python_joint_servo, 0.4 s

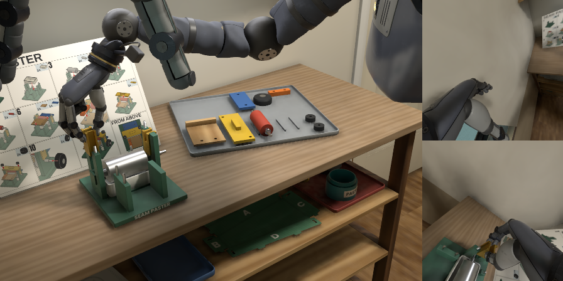R joints 44 17 -34 74 45 -68 -12, 652 -98 164, 0 3 -100, 78 63 2, 15, tips 15 31 124, 24 59 126, 7 61 125, -10 43 56, -22 42 51. L joints 10 83 36 112 88 -101 18, 397 464 514, 0 0 -100, -100 0 0, 96, tips 15 12 123, 21 -106 124, 4 -106 125, -13 -107 122, -28 -104 102. Torso joints 811. Base. Camera 282 738 619, 12 -87 -48, -99 -12 -4
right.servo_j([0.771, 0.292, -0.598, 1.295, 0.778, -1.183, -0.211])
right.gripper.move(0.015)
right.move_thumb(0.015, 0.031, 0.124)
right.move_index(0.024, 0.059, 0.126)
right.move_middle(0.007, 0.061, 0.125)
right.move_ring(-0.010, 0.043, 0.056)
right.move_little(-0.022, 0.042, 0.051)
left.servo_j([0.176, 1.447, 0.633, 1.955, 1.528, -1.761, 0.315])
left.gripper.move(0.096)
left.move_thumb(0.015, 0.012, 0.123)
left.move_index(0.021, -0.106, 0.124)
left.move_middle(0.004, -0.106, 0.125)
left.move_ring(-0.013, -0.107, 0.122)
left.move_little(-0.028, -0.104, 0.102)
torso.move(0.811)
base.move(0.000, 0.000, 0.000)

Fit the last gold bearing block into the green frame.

right.servo_j([0.760, 0.289, -0.601, 1.279, 0.775, -1.160, -0.223])
right.gripper.move(0.001)
right.move_thumb(0.017, 0.047, 0.119)
right.move_index(0.022, 0.048, 0.122)
right.move_middle(0.006, 0.056, 0.123)
right.move_little(-0.021, 0.042, 0.051)
